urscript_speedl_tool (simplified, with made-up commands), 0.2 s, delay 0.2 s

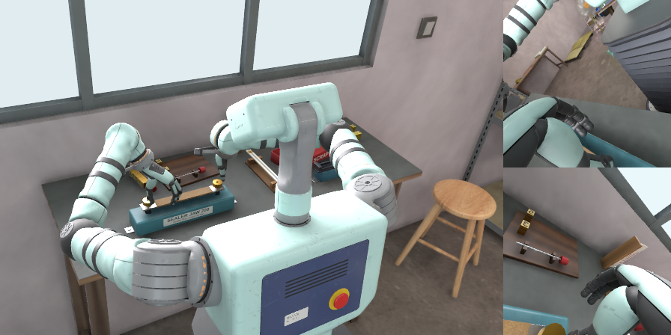R -14 836 1210, 1 100 -1, -1 1 100, 42, tips 7 10 104, 18 65 105, 3 65 105. L -164 836 1056, 0 100 0, -100 0 -1, 41, tips 17 -12 105, 18 -65 106, 4 -66 105. Base. Camera 1787, 5 56 83, 100 -9 0

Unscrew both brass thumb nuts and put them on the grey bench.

right: speedl(in_tool([0.058, 0.001, -0.002, 0.00, 0.00, 0.00]), a=5)
right: rq_move(139)
right: set_thumb([0.002, -0.009, -0.001])
right: set_index([0.000, 0.000, 0.000])
right: set_middle([0.000, 0.000, 0.000])
left: speedl(in_tool([-0.051, 0.000, 0.001, 0.00, 0.00, 0.00]), a=5)
left: rq_move(131)
left: set_thumb([-0.001, 0.007, 0.000])
left: set_index([0.000, 0.000, 0.000])
left: set_middle([0.000, 0.000, 0.000])
set_base([0.000, 0.000, 0.00])
